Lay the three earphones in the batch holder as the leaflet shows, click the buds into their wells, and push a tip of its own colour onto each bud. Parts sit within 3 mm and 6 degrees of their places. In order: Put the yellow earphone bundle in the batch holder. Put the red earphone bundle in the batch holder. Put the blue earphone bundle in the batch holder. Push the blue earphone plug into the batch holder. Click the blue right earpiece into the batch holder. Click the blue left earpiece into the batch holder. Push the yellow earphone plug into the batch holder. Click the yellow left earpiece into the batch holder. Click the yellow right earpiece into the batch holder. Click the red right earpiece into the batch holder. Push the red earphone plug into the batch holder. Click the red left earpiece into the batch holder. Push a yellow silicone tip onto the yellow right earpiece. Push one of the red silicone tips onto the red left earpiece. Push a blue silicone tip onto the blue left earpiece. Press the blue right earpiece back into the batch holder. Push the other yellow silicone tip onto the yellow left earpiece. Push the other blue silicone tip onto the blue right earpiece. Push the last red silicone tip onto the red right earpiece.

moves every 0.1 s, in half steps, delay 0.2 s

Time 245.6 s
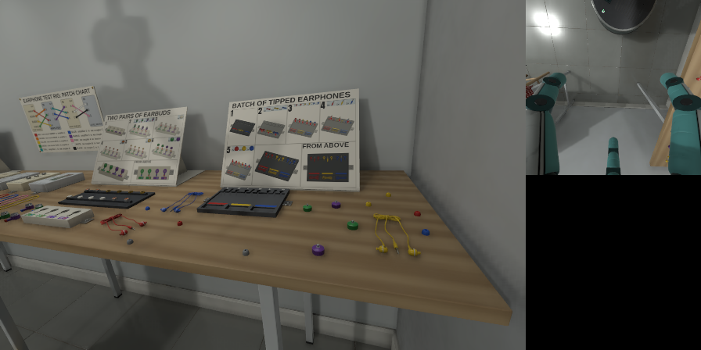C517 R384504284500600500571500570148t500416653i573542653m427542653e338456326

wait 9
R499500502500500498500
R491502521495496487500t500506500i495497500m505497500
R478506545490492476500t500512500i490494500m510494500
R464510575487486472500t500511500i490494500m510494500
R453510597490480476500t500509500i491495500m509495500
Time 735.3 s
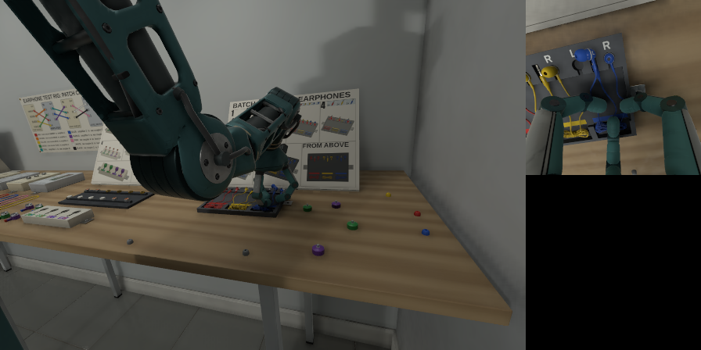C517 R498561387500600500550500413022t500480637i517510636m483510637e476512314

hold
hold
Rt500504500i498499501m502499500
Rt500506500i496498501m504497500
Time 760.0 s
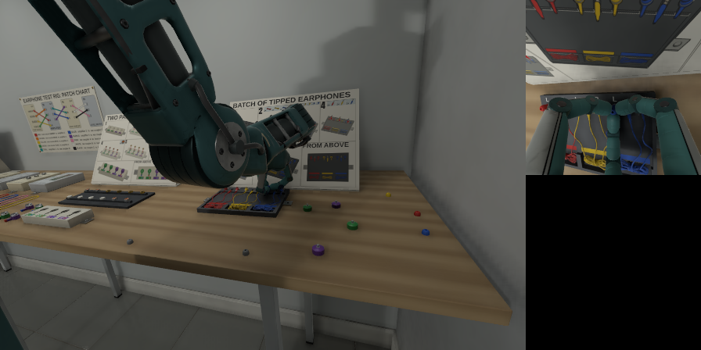C517 R497559406486593534554536424007t500488636i511506636m490506636e480510317

Rt500498500m497502500
Rm499501500
hold
hold
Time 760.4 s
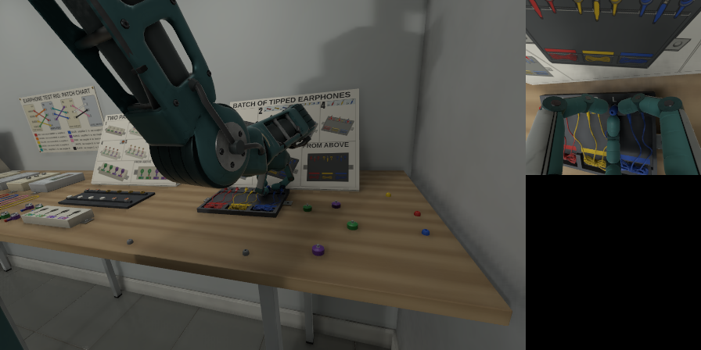C517 R497559406486593533554536424018t500482636i515509636m485509636e480510317

R500496500
R500492498
R501488498
R501488498498498499500
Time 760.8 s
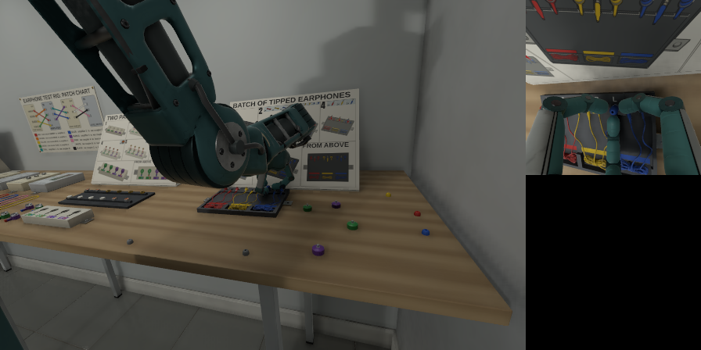C517 R497559406486593534554536424018t500483636i515509636m485509636e480510317

R500486500488494493500
R498486500478488487500
R499484502471484485500
R498486500469484483500
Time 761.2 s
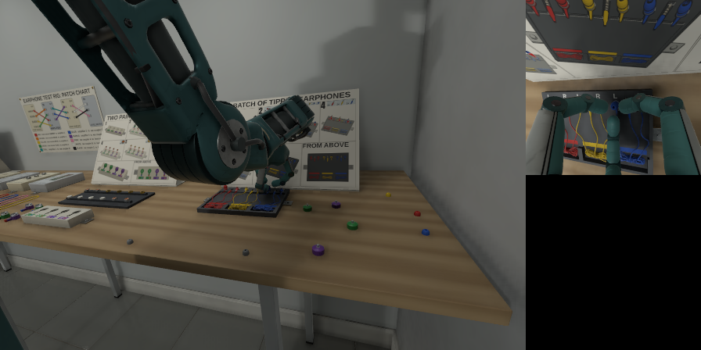C517 R497556406488595528558530424018t500483636i515509636m485509636e481510318

R498486500469484483500
R498488500471486485500
R500490500481492490500
hold
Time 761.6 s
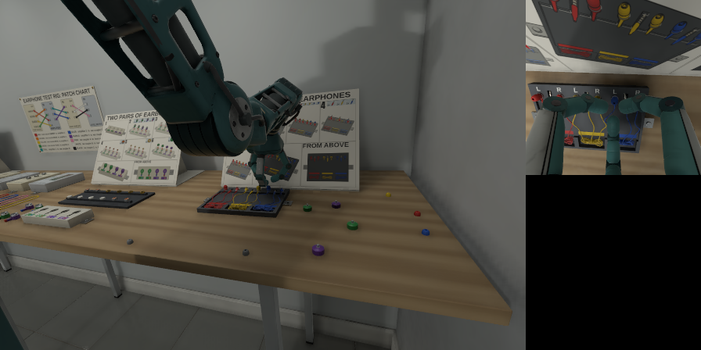C517 R497554405497600506568506427018t500483636i515509636m485509636e482504328

hold
hold
R500506502t500505500i496498500m504498500
R501512506
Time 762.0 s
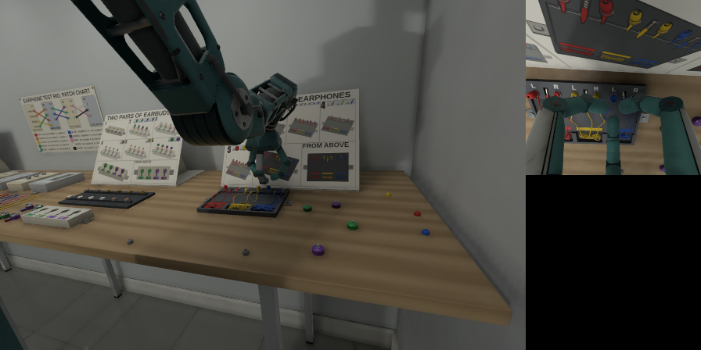C517 R497553405500600500570500429018t500483636i515509636m485509636e482501332

R501512506i496498500m504498500
R500508502t500504500i496498500m504498500
R500506500t500504500i496498500m504498500
R500506498i496498500m504498500
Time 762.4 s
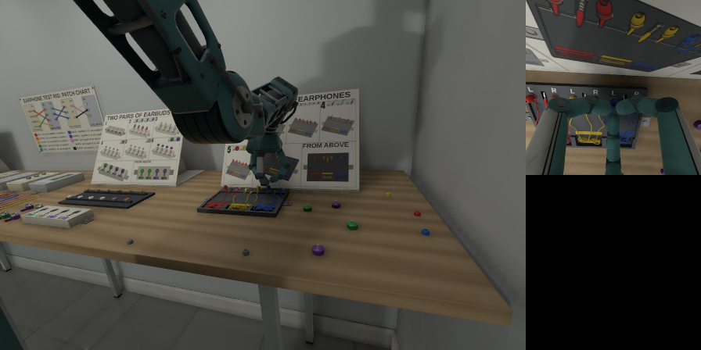C517 R497555406500600500570500429009t500488636i512507636m489507636e482501333

R500508498t500504500i496498500m504498500
R500508500t500504500i496498500m504498500
R500508500t500502500i498499500m502499500
R500506500t500502498i496498497m504498497
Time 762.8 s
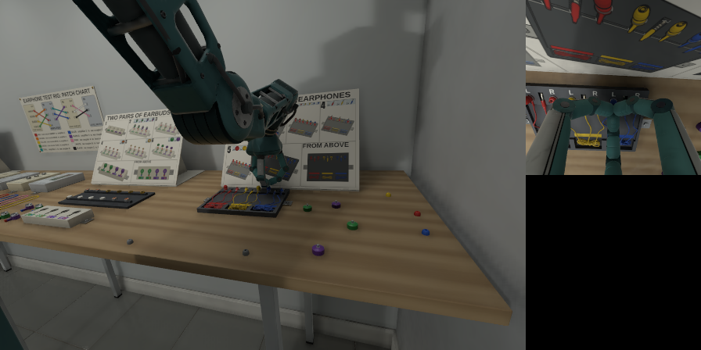C517 R497556405500600500570500429001t500492636i508504637m492504637e482501333

R500508500t500503498
R500508500t500505497i493496495m507496495
R500508500t500510493i486492489m514492489
R500510500t500515488i480489481m520489481
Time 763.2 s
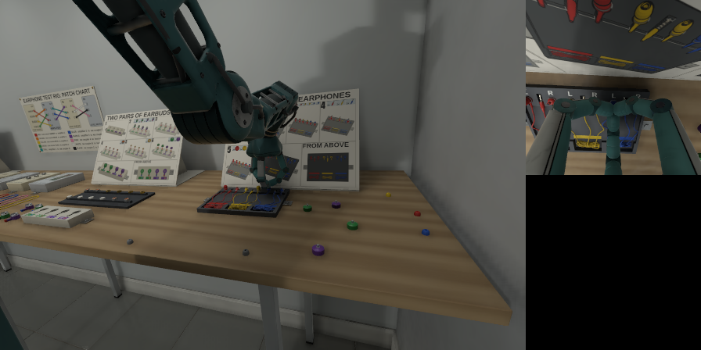C517 R497557406500600501570500429000t500492636i508504637m492504637e482501333

hold
Ri482490483m518490483
Rt500513490
hold
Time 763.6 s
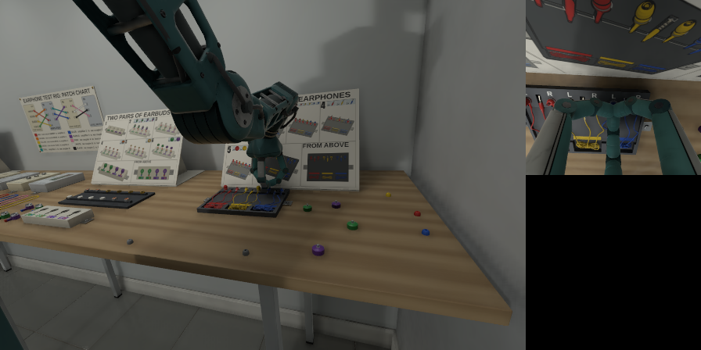C517 R497557406500600501570500429000t500494635i506503636m494503635e482501333

hold
R500512498
R500516498
R500520498
R500522498
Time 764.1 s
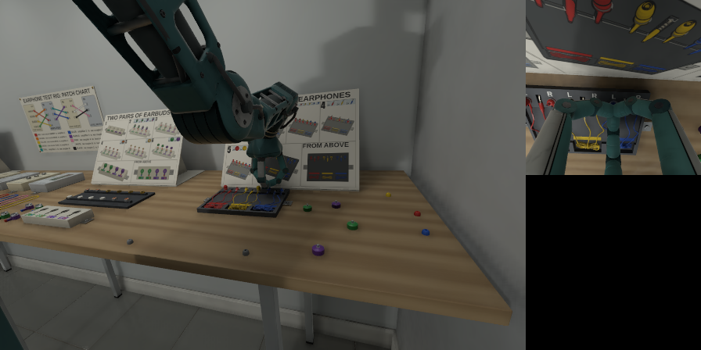C517 R497557406500600501570500429000t500494635i506503635m494503635e482501333

R500522498
hold
hold
hold
hold
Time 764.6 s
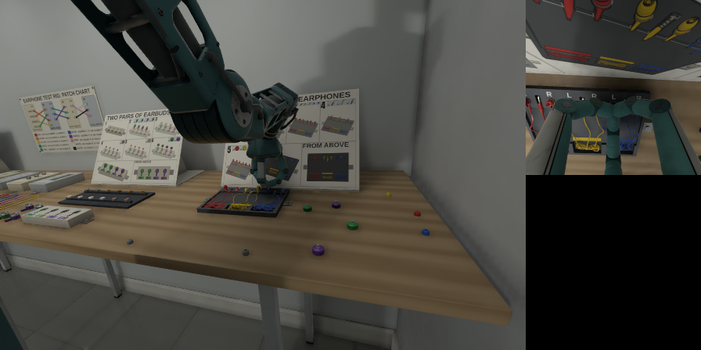C517 R497558406500600501570501429000t500494635i506503635m494503635e483501333

R500518498
R500512498
R500508498
R500504498
hold
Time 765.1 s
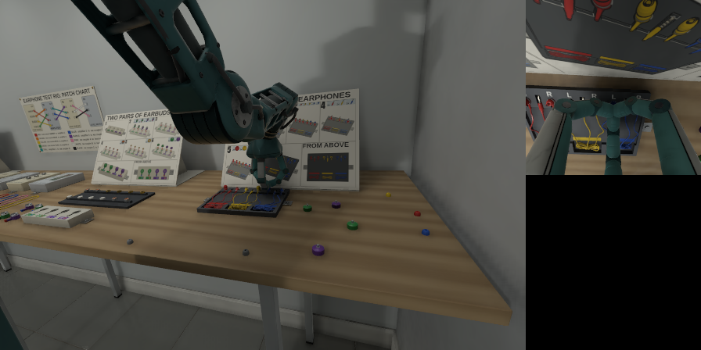C517 R497558406500600501570501429000t500494635i506503635m494503635e482501333

hold
hold
R500502498t500511491i484491486m516491486
R500500500t500503496i493496493m507496493
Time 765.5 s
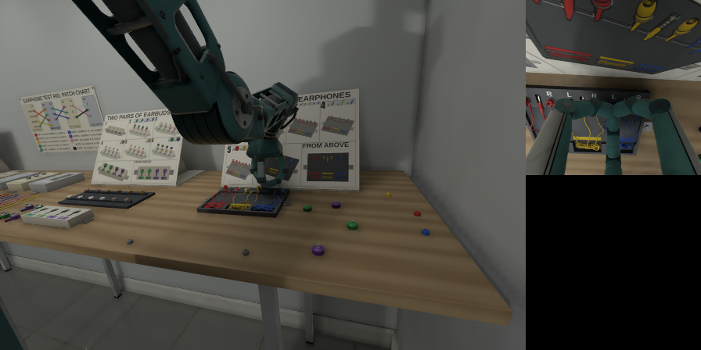C517 R497558406500600501570500429000t500494635i506503635m494503635e482501333

R500500500t500493500i504502499m496502499
Rt500490501i508505501m492505501
R500502500
R500506500
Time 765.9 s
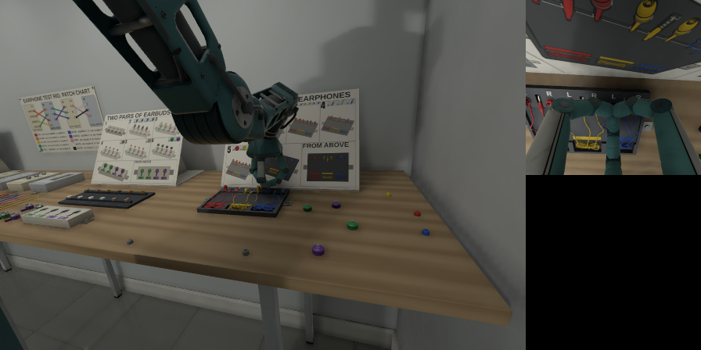C517 R497558406500600500570500429005t500488635i509505635m491505634e482501333

R500508500
R500508500
R500506500
R500504500
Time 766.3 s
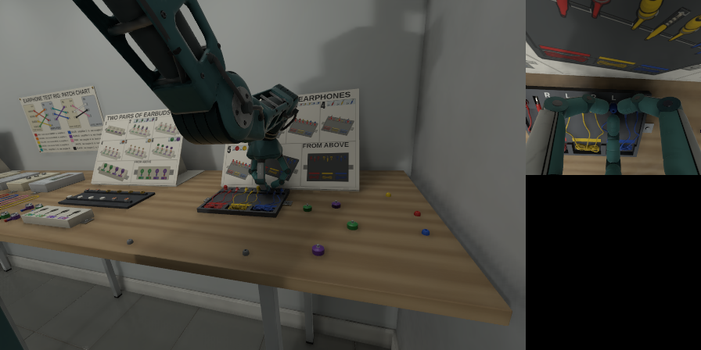C517 R497559406500600500570500429016t500484636i514508637m486508636e482501333

hold
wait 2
Rt500505500i496497500m504498500
hold
Rt500505500i496497500m504498500
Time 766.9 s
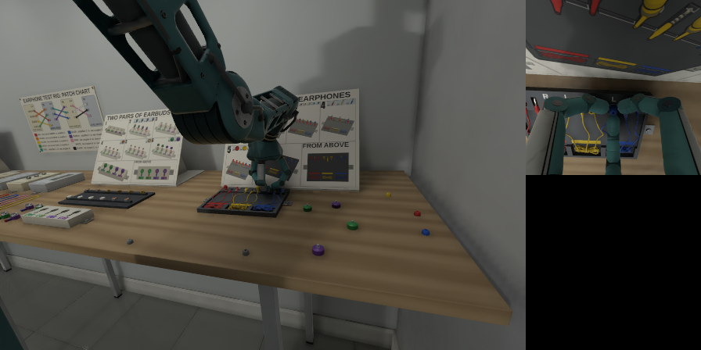C517 R497560406500600500570500429016t500484636i514508637m486508636e482501333

Rt500502500m504497500
R500502498t500501499i498499498m502499498
Rt500502497i495497496m504498496
hold
Ri496498497
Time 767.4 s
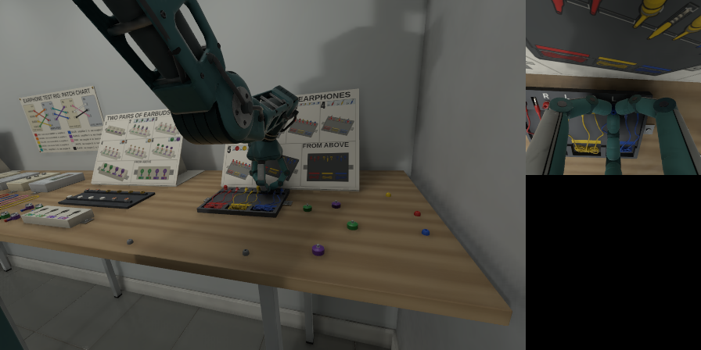C517 R497560405500600500570500429008t500488637i511506637m490506637e482501333

R500500500t500502499m503498498
hold
hold
R500498500
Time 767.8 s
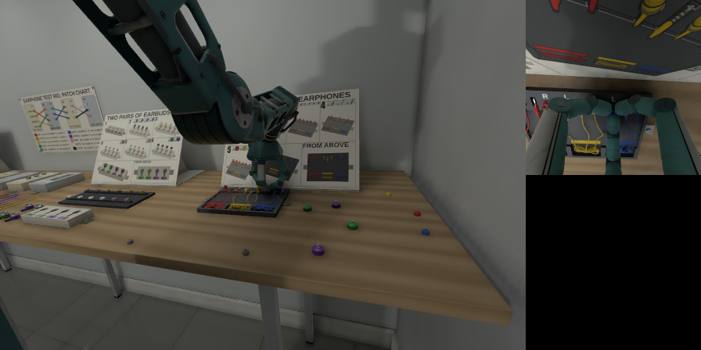C517 R497560405500600500570500429007t500488636i510506636m490506636e482501333

R500496500
R500496500
R500494500
hold
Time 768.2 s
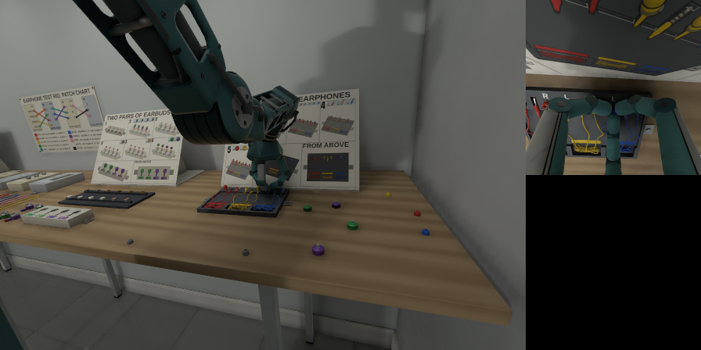C517 R497560405500600500570500429007t500488636i510506636m490506636e482501333

hold
hold
Ri497498498m502499498
Rt500501500i499499500m501500500
Rt500499500i501500500m499500500
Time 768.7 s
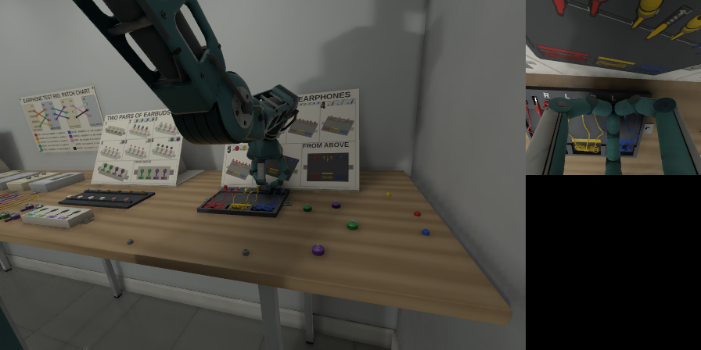C517 R497559405500600500570500429007t500488636i510506636m490506636e482501333

Rt500498500i501501500m499501500
Rt500497500i502501500m498501500
Rt500497500i503502500m497502500
hold
Rt500498500
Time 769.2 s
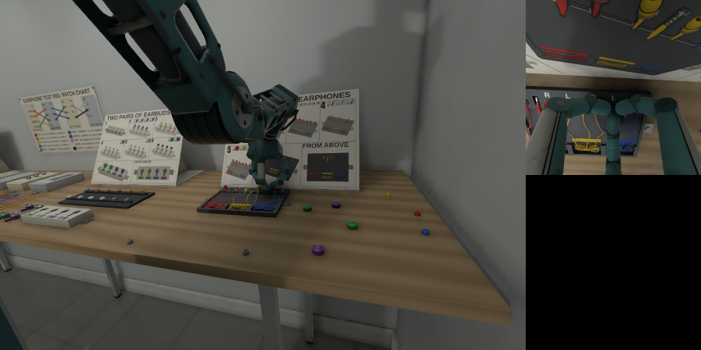C517 R497559406500600500570500429010t500486636i511507636m489507636e482501333

Ri501501500
hold
R500498500
R500494500
R500490500
R500488500
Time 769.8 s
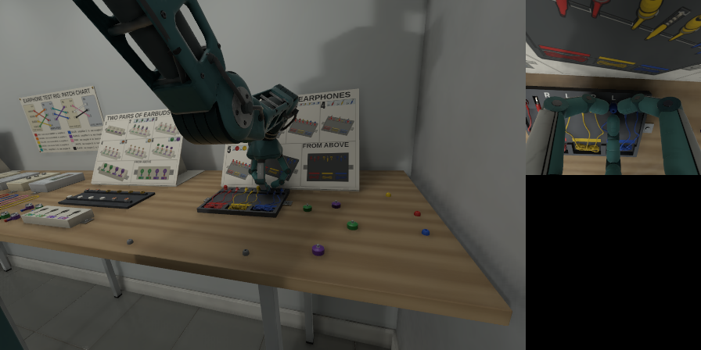C517 R497558406500600500570500429015t500484636i514508636m486508636e482501333

R500488498
hold
hold
R500500500
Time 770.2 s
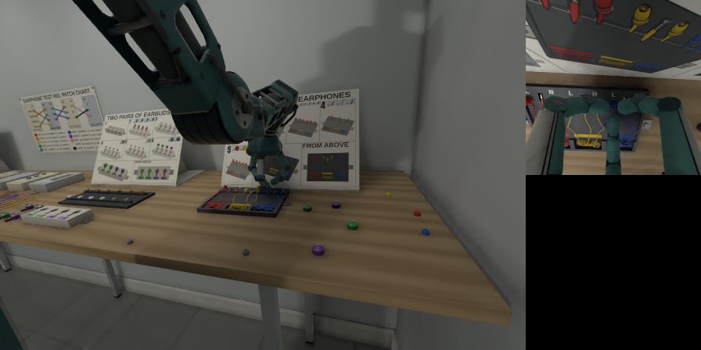C517 R497556405500600500570500429015t500484636i514508636m486508636e482501333

hold
R501496498
R510484483500502500500
R519474468500506500500
R522474463500508500500
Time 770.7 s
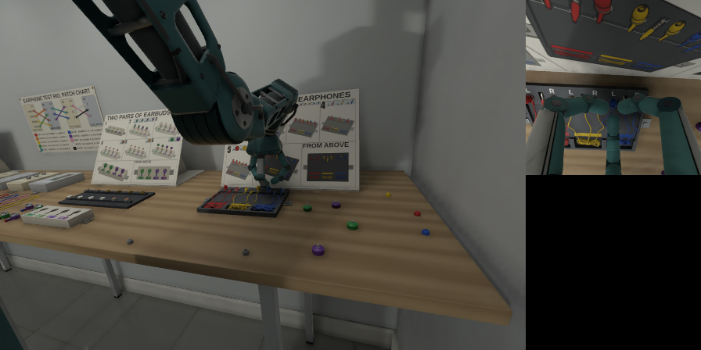C517 R497556405500600500570500429015t500484636i514508636m486508636e482501332

R517482469498506500500
R510490483
hold
R500500500500500500500
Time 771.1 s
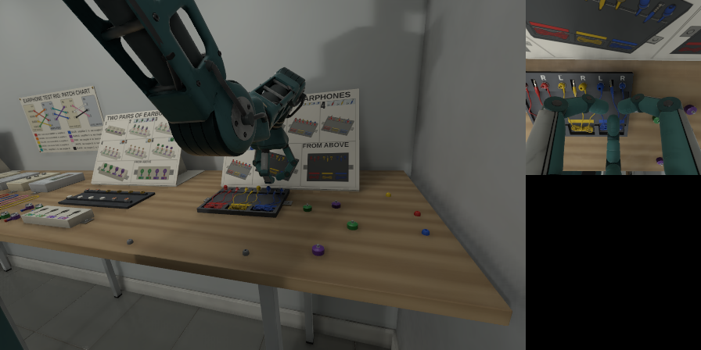C517 R501551398500600500567500426015t500484636i514508636m486508636e483504328

hold
hold
R518518514500528500500
R532536529500552500500t500502500i497498499m502499499
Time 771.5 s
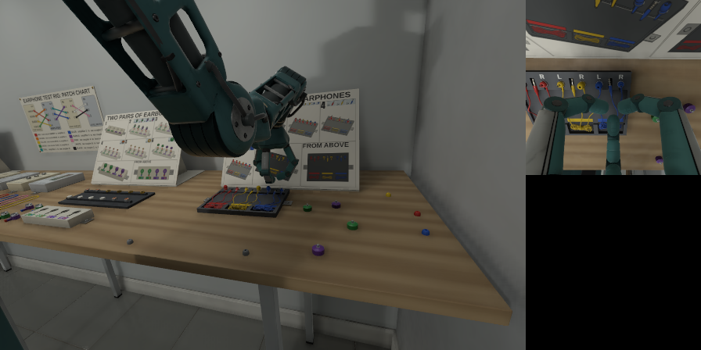C517 R501551398500600500567500426015t500484636i514508636m486508636e483504327

R527544524500544500500t500501500i499500500m500500501
R514538513502522500500t500502500i498499499m502499499
R503524505502508500500t500500501i501500501m500500501
hold
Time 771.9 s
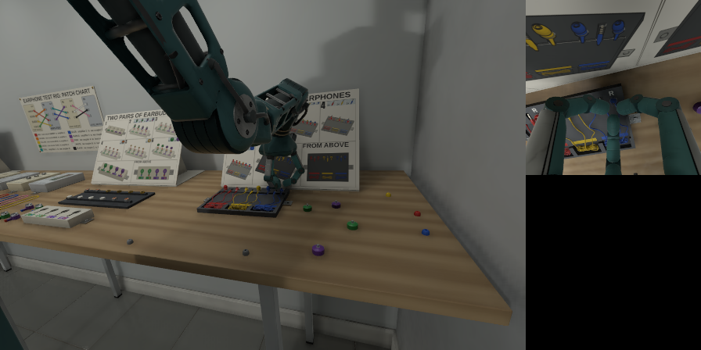C517 R506559402500600500544500410013t500485636i512507636m487507636e484503328

R500500500
hold
Rt500503500i497499500m502499500
Rt500505500i496497500m504497500
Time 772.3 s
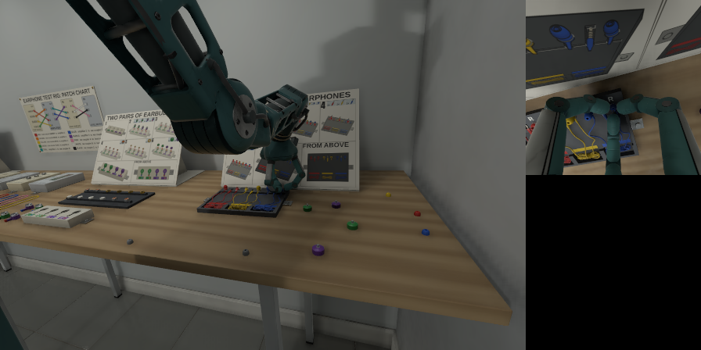C517 R506560402500600500543500410013t500485637i513507637m487507637e484503328

Rt500505500i495497500
Rt500505500i495497500m505497500
Rt500505500i495497500m505497500
R500502500t500500499i499500499m501500499
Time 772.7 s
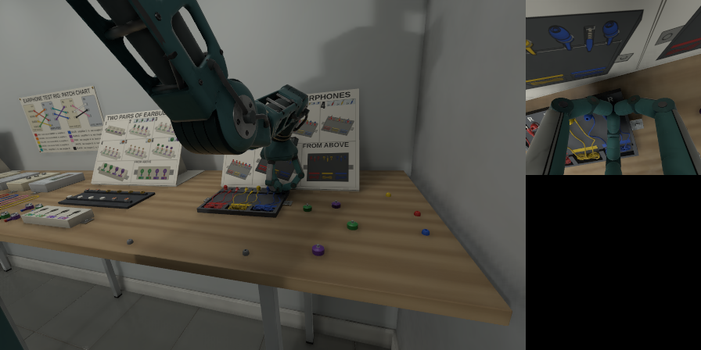C517 R506560403500600500543500410004t500490637i509505637m491505637e484504328

Rt500502497i496498496m503498496
Rt500504496i495497495m505497495
hold
Rt500503498
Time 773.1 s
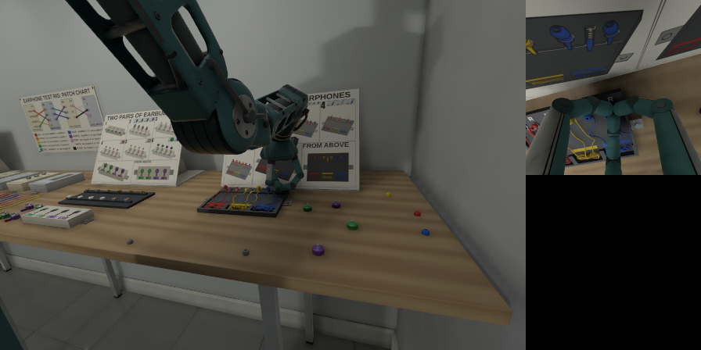C517 R506560403500600500543500410003t500490636i508505637m491505636e484503328

hold
Rm503498498
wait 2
R500504498500508500500
R500506498500518500500
R500506498500522500500
R500508498500520500500
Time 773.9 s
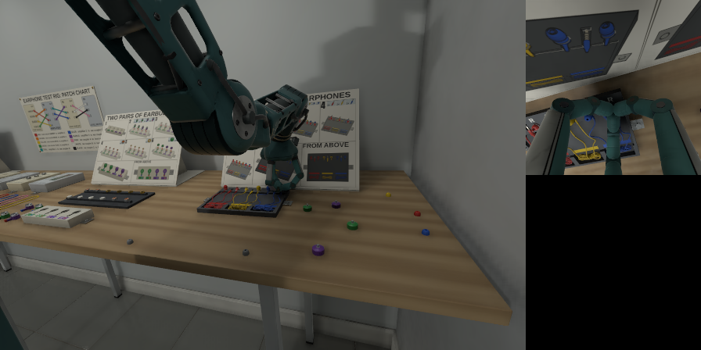C517 R506560403500600501540501408001t500491636i508504636m493504636e483504328

R500508498498514500500
hold
hold
R500506498t500502499i497498498
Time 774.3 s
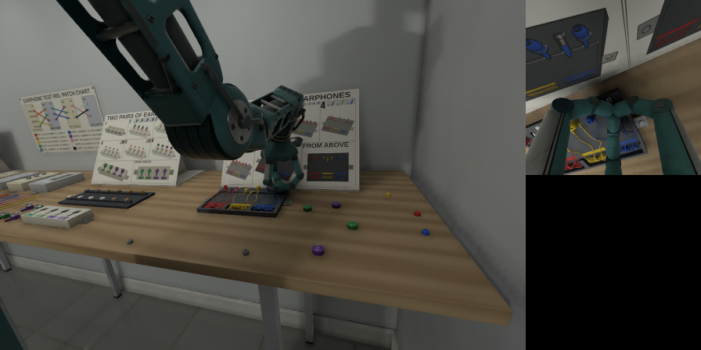C517 R506560403500600501529501404001t500491636i508504636m493504635e482505327

R500504498t500501500i499499500m501499500
Rt500499500i501500500m499500500
Rt500498500i501501500m499501500
Rt500497500i502501500m498501500
Rt500497500i502501500m497502500
R500500500i502501500m497502501
R500488500m497502502
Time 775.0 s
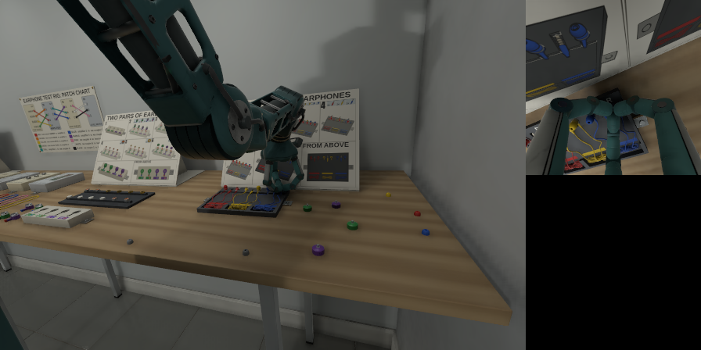C517 R506560402500600500529500404004t500488636i509505636m492504634e482505327

R500478500i501501500
R500482500t500500501
hold
hold
